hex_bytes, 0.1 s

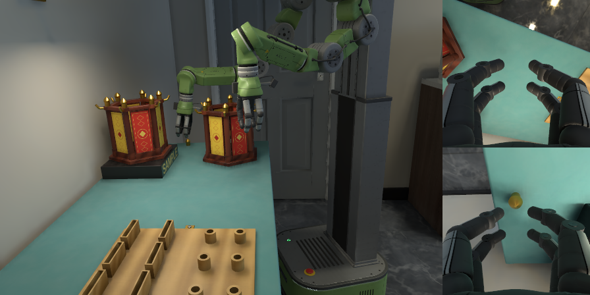R -197 401 1476, -17 99 2, -11 0 -99, 31, tips 18 -24 146, 18 24 147, -18 24 146, -18 -24 147. L 72 261 1000, 0 100 0, 20 0 -98, 32, tips 18 24 146, 18 -24 146, -18 -25 147, -18 24 147. Base. Camera 455, -2 31 95, 100 6 0

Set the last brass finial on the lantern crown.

816809888800800800C08800800800800800800800800800800800800800800800800800800BE5800800800800800800800800800800800800800800800
